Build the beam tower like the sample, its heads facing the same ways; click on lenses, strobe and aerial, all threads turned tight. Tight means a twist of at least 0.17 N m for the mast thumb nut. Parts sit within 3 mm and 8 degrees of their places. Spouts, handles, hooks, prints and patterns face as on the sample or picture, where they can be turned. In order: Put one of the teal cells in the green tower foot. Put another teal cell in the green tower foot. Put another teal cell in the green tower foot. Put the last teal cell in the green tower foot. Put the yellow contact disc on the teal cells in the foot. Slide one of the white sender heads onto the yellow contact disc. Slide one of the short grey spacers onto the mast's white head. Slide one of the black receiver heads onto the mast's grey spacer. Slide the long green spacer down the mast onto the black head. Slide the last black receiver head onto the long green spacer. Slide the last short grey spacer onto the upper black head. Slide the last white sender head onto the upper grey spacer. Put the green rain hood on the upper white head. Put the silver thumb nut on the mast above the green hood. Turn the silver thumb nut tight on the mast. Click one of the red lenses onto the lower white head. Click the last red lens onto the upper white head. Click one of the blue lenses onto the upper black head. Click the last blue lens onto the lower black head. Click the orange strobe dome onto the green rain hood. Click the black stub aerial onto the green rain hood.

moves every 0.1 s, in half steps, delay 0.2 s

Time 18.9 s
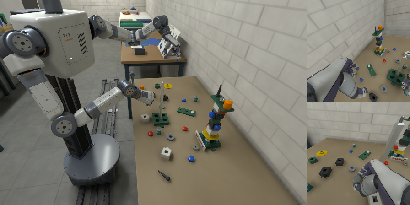C536 R496639447500584554600500500008t515531624i516564625m507544566r490540558l479540553e407620375 L530583486489596473406500535039t515490625i515416625m506456575r490460567l479461560e464575564

R551512417500510500500m500501498r499501499l500501499
R569512441500508500500
R573516466500508500500
R550526489r500502499l500501499
R518534498
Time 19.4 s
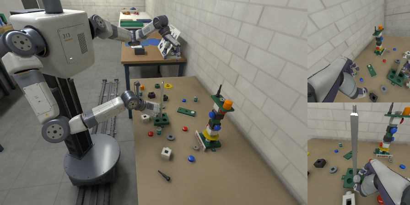C536 R507642426504584554600500492009t515531624i516564625m507545563r490541557l479541551e407617364 L530583486489596473406500535039t515490625i515416625m506456575r490460567l479461560e464575564

R500524500
hold
hold
hold
R499504501499502499500 L489514503500506500500t500494500i500506500
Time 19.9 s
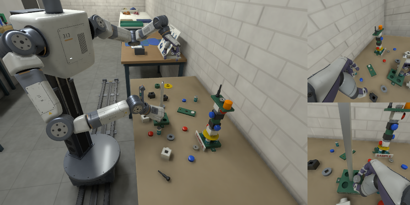C536 R512647425505584554600500490009t515531624i516564625m507545563r490543556l478542551e410616367 L530583486489596473406500535039t515490625i515416625m506456575r490460567l479461560e464575564

R497508500 L474530508497512500500t500498500i500502500m500500499r500500499l500500499
R497510500 L458546514497518500500t500491499i500509499m500500498r500500498l500500498
R499512501499500499500 L448558515499524501500t500496500i500505500m500500499r500500499l500500499e444506533
R499516501 L440568516497528503500i500505500e438516527
R500518500 L436574518497530503500t500497500i500502500m500500501r500500501e433526521
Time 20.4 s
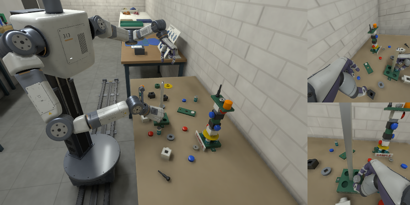C536 R511648426506584554599499489009t515531624i516564625m507545563r490543556l478542551e409617367 L524590488487595473410500544030t515485624i515422625m506456573r490460565l478461559e458575568

R501516499 L434574519497530503500t500493499i500508499m501500500r500499500
R500512500 L434576519497530503500t500498500i500501500m500500501r500500501l501500501
R500506500 L434576519497530503500t500493499i500507499m500500499r500500499l501500500
R500502500 L434576519497530503500t500502500i500497500m500500501r500500501
L434576519499530501500
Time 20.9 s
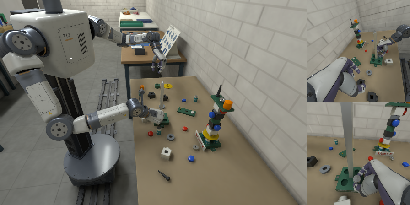C536 R511652426507584553599499489009t515531624i516564625m507545563r490543556l478542551e408617368 L507609493478594475425500566021t515479624i515428625m506456574r490460566l479461559e441582573

L434576519499530501500i500496501m500500501
L436576518497532503500
L439576517497532503500
L441572517499528501500
L450566514500524503500
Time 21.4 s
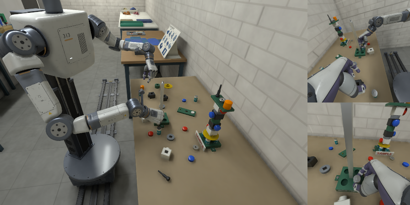C536 R511652426507584553599499489009t515531624i516564625m507545563r490543556l478542551e408617368 L490629498470593480446500584024t515480624i515426625m506457575r490459566l479461559e426589573

L466556507500518503500
L486544504
L499524501500504500500
hold
hold
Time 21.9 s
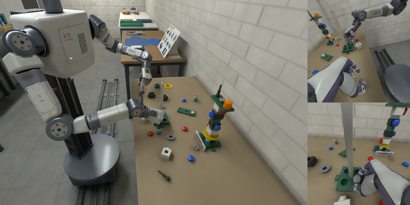C536 R511652426507584553599499489009t515531624i516564625m507545563r490543556l478542551e408617368 L481643501465593485460500592024t515480624i515426626m506457575r490459566l479461559e420592572

L500500500
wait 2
R500502500t501510497i501490497 L500512500500502500500
Rt500501500i500499500 L500524500500506500500
R500504500t500498500i500502500 L503536500
R500502497t500496500i500504500 L503542500t500495501i500505500
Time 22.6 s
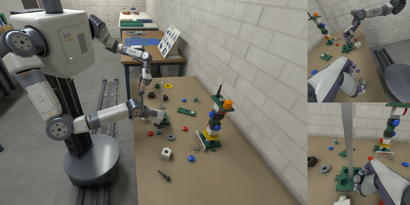C536 R511652426507584553599499489009t515531624i516564625m507545563r490543556l478542551e408617368 L481645501465593485461500592024t515480624i515426626m506457575r490459566l479461559e420593571

R498496482t500493500i500506500m500499503r500499502l500499501 L500536500
R498486460499500501500t500497500i500502500m500499505 L500524500t500495500i500505500
R500472438490496502500t500493500i500505500m500500506r500498506l501498505e504476450 L500512500t500494500i500505500
R505460426482492502500m500500506l500499504e515464441 Lt500495500i500505500
R513448426477490501500m500500505l500499503 Lt500495500i500506500
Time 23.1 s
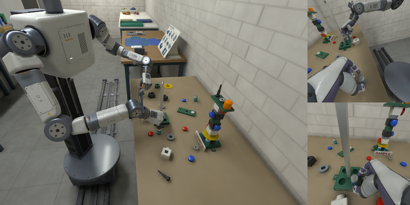C536 R511651422506585553599499489018t515525624i515570625m507544565r490542557l478541551e407617365 L481653501465593486463500593017t515476625i516430626m506457574r490459566l479461559e421596569

R518446435477490501500m500499504r500500502l501498503 L500500500t500495500i500506500
R513476458485492502500m500499503r500500502l501499503 Lt500499499i500502499
R506510481490496502500r500500502 Lt500491497i501509497m500500499r500500499
R500520494r500500502 Lt501483494i502516494m500500497r500500497l500500498
R500510500r500500502l500500502 L500496500t502478493i503520493
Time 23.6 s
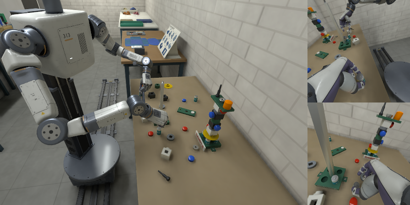C536 R514641405502592538600499497024t515520624i515573625m507543573r490541563l479538557e413608354 L481654501465593486463500593010t515471625i515435626m506457574r490459566l479461559e421596569

L500480500500496500500m500500497r500500497l501500497
L501462496500492500500m500500497r500500497
L516462477500480500500i503520493m500500497r500500497l501499498
L530472454500468500500m500500497r500500497l500500498
L539482441500462500500
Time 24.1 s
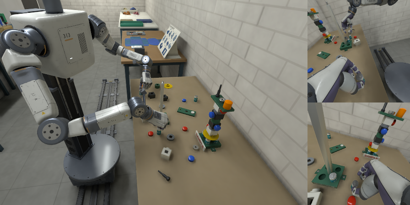C536 R514644404501593537600500497024t515520624i515573625m507543574r490541566l479539560e413608354 L481650501466593485460500592008t515470624i515437625m507456571r490460563l479461556e420595570

L542488438500460500500m500500497r500500497l500500498
L542492435500460500500
L541492437500460500500
L541492437499458499500m500500497r500499498l500499498e507552447
L542494435499458499500e505558437
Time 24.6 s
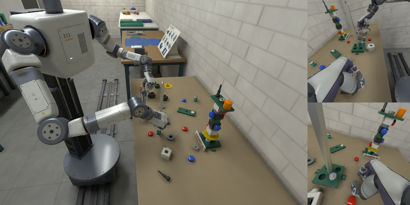C536 R514644404501593537600500497024t515520624i515573625m507543574r490541566l479539560e413608354 L491645486472593475434500575008t515470624i515437625m507456566r490460559l479460553e423601565

L540494434500458500500e509558427
L542494435501460499500m500499498r499499499l500499499e511554422
L542494435501460499500e511554413
R500500500 L539494436500460500500
L539494436500460500500r500498499
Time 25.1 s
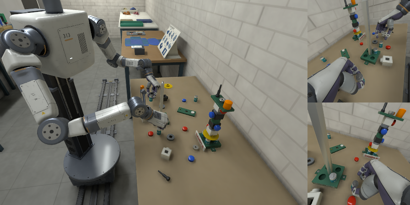C536 R514644404501593537600500497024t515520624i515573625m507543574r490541566l479539560e413608354 L502644469483593467411500546008t515470624i515437625m507456563r490459557l479459551e426614548

L542496435501460499500
L542496435501458499500
L542496435500458500500
L539498436500460500500e528512415
L537502441501464499500e542500444
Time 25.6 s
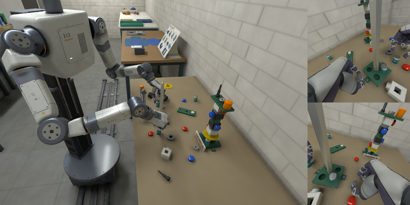C536 R514644404501593537600500497024t515520624i515573625m507543574r490541566l479539560e413608354 L513643452496593463401500511008t515470624i515437625m507455562r490457556l478459551e429626522

L525518463501474499500e536494481
L510530482501486499500e520494505
L503524497500494500500e508496512
hold
hold
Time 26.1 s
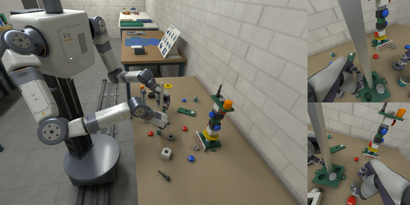C536 R514644404501593537600500497024t515520624i515573625m507543574r490541566l479539560e413608354 L521646440506593463401500485008t515470624i515437625m507455562r490457556l478459551e436626510

hold
R500512500503498500500 L500502500503500494500
R500526500 L500504500508500488500
R500538500 L499506499508500485500
R500542500t500505500i500496500 L499506499506500487500
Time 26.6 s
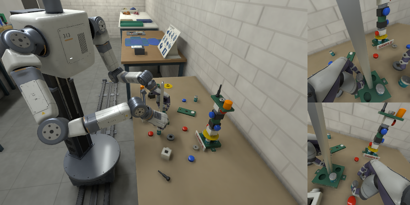C536 R514645404501593537600500498024t515520624i515573625m507543574r490541566l479539560e413608354 L521647440507593464401501484008t515470624i515437625m507455562r490457556l478459551e437626511

R500536500 L499508499504500493500
R500524500 L500512500
R500512500t500504500i500496500 L500516500
Rt500503500 L500516500
Rt500503500i500496500 L499522501
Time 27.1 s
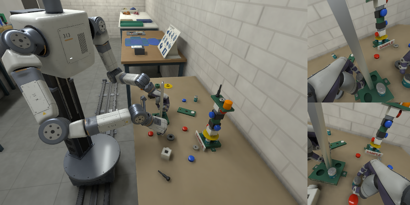C536 R514653404501593538600500498018t515524624i515570625m507543574r490541566l479539560e412610356 L521649440515594468402511484008t515470624i515437625m507455562r490457556l478459551e434627511

Rt500504500i500496500 L499524501501500501500
Rt500504500i500496500 L499524501
Rt500504500i500496500
Rt500503499i500497499
Rt500511497i501489497m500501498r500500498l500501498
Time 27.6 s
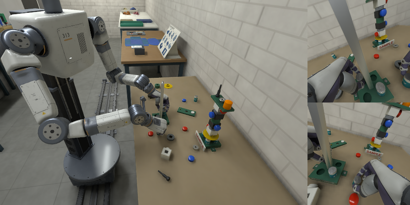C536 R513654404501593538600499498011t515528624i516565625m507543574r490541566l479539560e411610356 L521650440517593468402512484008t516470624i515437625m507455562r490457556l478459551e433627511

Rt502519494i503482494m500500497r500500497l501500497
Rt502520493i503480493m500500497l501501497
Rt502521493i503480493m500500497r500500497l501501497
Rm500500497r500500497
Rm500500497l500500498
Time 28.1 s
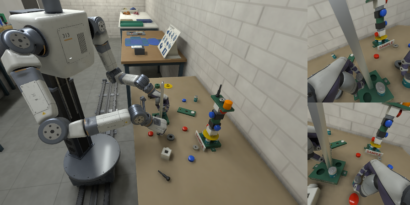C536 R513654404501593538600500498008t515531624i515564625m507543571r490541563l479539557e411610356 L521650440517593468402512484008t516470624i515437625m507455562r490457556l478459551e433627511

Rm500500497r500500497l500500498
R504502498
R507504498m500500497r500501497l500501498
hold
Rm500500497l500501498
Rm500501498r499501498
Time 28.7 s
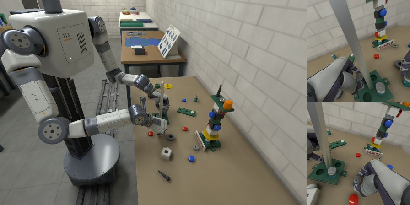C536 R514654404501593538600499498008t515530624i515563625m507544566r490541558l479541553e412610356 L521650440517593468402512484008t516470624i515437625m507455562r490457556l478459551e433627511

hold
hold
L501512501
L501502501
L501494501
L500486500
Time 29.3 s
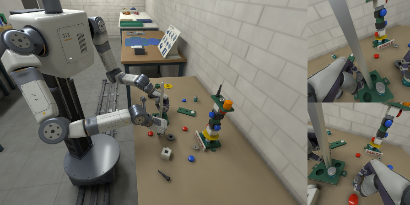C536 R514654404501593538600499498009t515531624i515563625m507545563r490542556l478541551e412610356 L521649440516593468402512484009t516470624i515437625m507455562r490457556l478459551e433627511

L500486500
L500492500
hold
hold
L501504501493500505500
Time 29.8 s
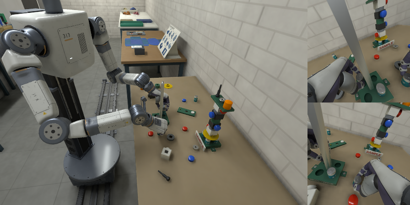C536 R514654404501593538600500498009t515531624i515563625m507545563r490542556l478541551e412610356 L521647440515594468402511484009t516470624i515437625m507455562r490457556l478459551e434627511

L500508500488500508500
L499510501
L500512500
L500514500499500501500
L500514500
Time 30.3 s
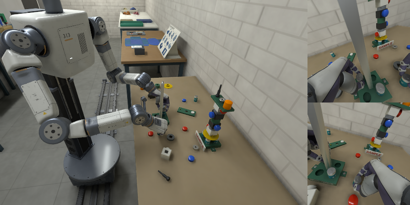C536 R514654404501593538600500498009t515531624i515563625m507545563r490542556l478541551e412610356 L521649440512592463402507484009t516470624i515437625m507455562r490457556l478459551e434627511

L500518500e502500507
L500520500
hold
L499520501
hold
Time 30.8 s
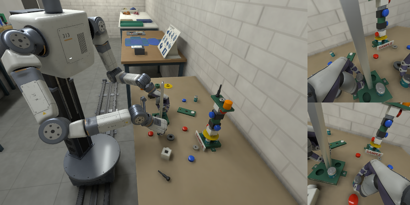C536 R514654404501593538600499498009t515531624i515563625m507545563r490542556l478541551e412610356 L521650440513592462402507483009t516470624i515437625m507455562r490457556l478459551e434627512

hold
L499510499
L497498500
L500490500
L500482500
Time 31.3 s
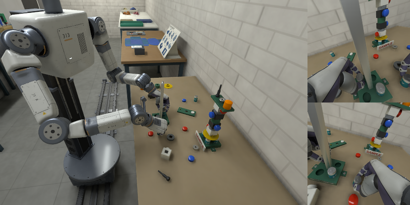C536 R514654404501593538600499498009t515531624i515563625m507545563r490542556l478541551e412610356 L521649440513592462402507483009t516470624i515437625m507455562r490457556l478459551e434627512

L500484500
hold
L501498499
hold
hold
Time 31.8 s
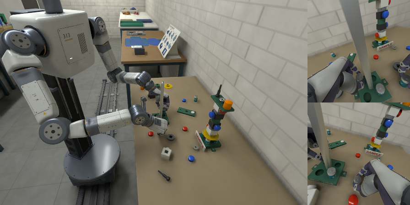C536 R514654404501593538600500498009t515531624i515563625m507545563r490542556l478541551e412610356 L521647440512592463402506484009t516470624i515437625m507455562r490457556l478459551e435627512

hold
L500504500
L501508499500502500500t503480493
L500512497
L500514500
L500516500
L500516500
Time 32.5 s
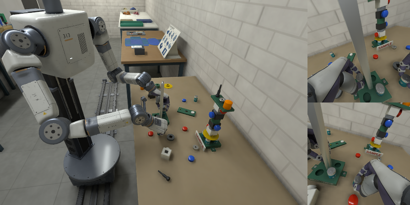C536 R514654404501593538600500498009t515531624i515563625m507545563r490542556l478541551e412610356 L521648440511592463401506484009t516470624i515437625m507455562r490457556l478459551e435627512

L500514500
L501514499
hold
L500504500
hold
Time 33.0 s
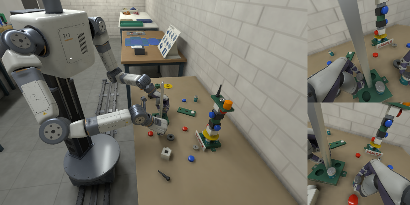C536 R514654404501593538600500498009t515531624i515563625m507545563r490542556l478541551e412610356 L521652440511592463401506484008t517470624i515437625m507455562r490457556l478459551e433627512

hold
hold
R500486500500498500500 Lt501490497i502510497
R503468503500494500500 L501502499t500499500i500501500
R509458514500482500500 Lt500502500i500498500
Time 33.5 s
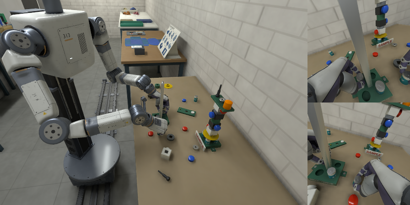C536 R514654404501593538600500498009t515531624i515563625m507545563r490542556l478541551e412610356 L521652440511592463401506484008t517470624i515437625m507455562r490457556l478459551e433627512

R513464528500470500500 L500500503t500504500i500496500
R518474540500464500500 L494496519t500506500i500494500m500500502r500501502l500501501
R521482548501462501500 L492490539t499502500i500498500m500501505l501502502
R521484551501462501500 L507484558499496501500t499506500i500494500m500501506r500502506l501502505
R521486551500464500500 L531482571499494501500i500495500m500500506r500501504e517486544
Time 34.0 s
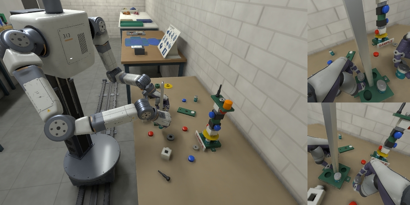C536 R517646410492593537598500520009t515531624i515563625m507545563r490542556l478541551e419606356 L520652442511592463401506484017t517475624i515431625m507455563r490457557l478459551e433627513

R521490551500464500500 L560480570500494503500m499500506
R522492550500464500500 L581482565500494503500t499502500m499500505r500502503l500499503
R521496548500464500500 L593484562500492503500m500501504r500502504l500500503
R519500544500466500500 L594484560500492503500m500500502l500500503
R511514529501476499500 L595482559501492501500r500500502
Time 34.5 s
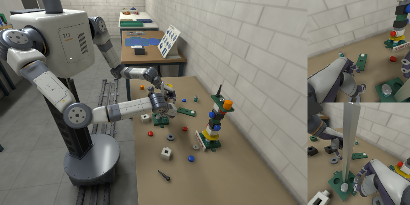C536 R522643423480592533586500551009t515531624i515563625m507545563r490542556l478541551e433599365 L533647459511592463402504479024t515480624i515426625m506456572r490460562l479460557e439623523

R505526512500488497500 L597484560501492501500r500499501l500500501
R500524500499496499500 L598484559501492501500r500499501
L597484557499494501500
R500502497500500500500 L595484556499494501500e567460501
L595486559501492501500e568456496
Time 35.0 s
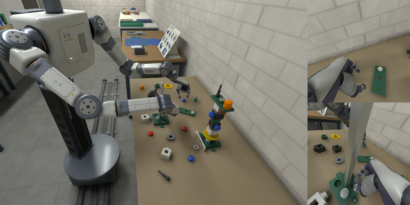C536 R524647428476593529577500563009t515531624i515563625m507545563r490542556l478541551e440595374 L558643474512593464404502473024t515480624i515426625m506456574r490460566l478461559e455616524

R500500500 L591488555501492501500
L579494547501494501500
L551512530500496500500
L521526513
L503524503
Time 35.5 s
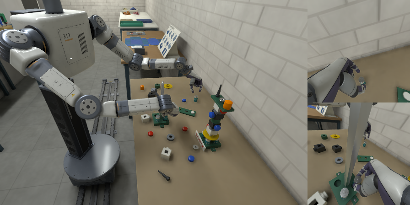C536 R524647428476593529577500563009t515531624i515563625m507545563r490542556l478541551e440596374 L581640487512593465405500468024t515480624i515426625m506456574r490460566l478461559e472605522

hold
hold
hold
hold
hold
R497498500
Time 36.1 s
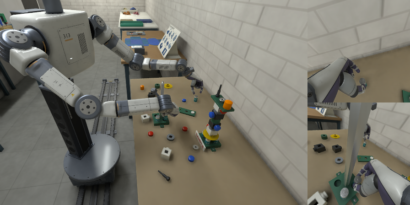C536 R524647428476593529577500563009t515531624i515563625m507545563r490542556l478541551e440596374 L582644488512593465405500467024t515480624i515426625m506456574r490460566l478461559e473604520

hold
hold
hold
R497504500501500499500 L501512499
R494508500 L501524499500502500500
R496510499501500499500 L500536500
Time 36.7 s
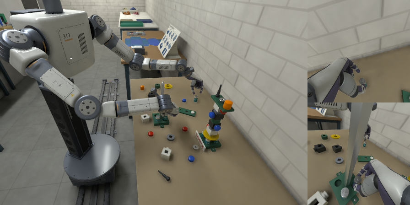C536 R523647428476593529577500563009t515531624i515563625m507545563r490542556l478541551e440596374 L582644488513593465405500467024t515480624i515426625m506456574r490460566l478461559e473604520

R499510499 L501540501500502500500t500495500i500505500
R500512500 L500536500
R499514501 L500522500i500505500
R499514501 L500512500t500496500i500505500
R500512500 Li500505500
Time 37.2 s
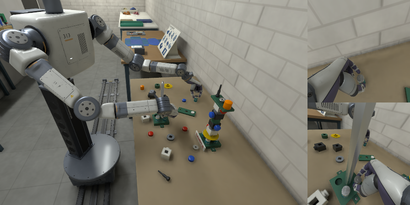C536 R523650428477593530577498563009t515531624i515563625m507545563r490542556l478541551e439597374 L583653488512593464405500469018t515476624i515430625m506456574r490460566l478461559e473605518

R500508500 L500500500t500496500i500505500
Rt500513496i502485495m500501499r500501499l500501500 Lt500496500i500505500
Rt500510497i502488496 Lt500496500i500505500
Rt500508498i502490497 Lt500499500i500502500
Lt500492498i501509497m500500499r500500499l501500499
